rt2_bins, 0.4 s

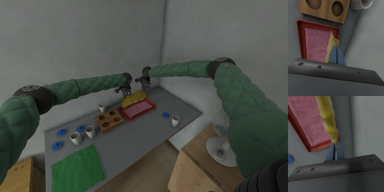R 991 -380 163, 30 6 -95, 93 22 30, 7. L 944 -188 164, 30 7 -95, 93 22 30, 2. Base. Camera 151 -40 744, 75 -31 -59, -38 -92 0

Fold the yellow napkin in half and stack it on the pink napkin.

0 150 128 124 130 123 128 244 150 128 124 129 123 128 248 128 128 128
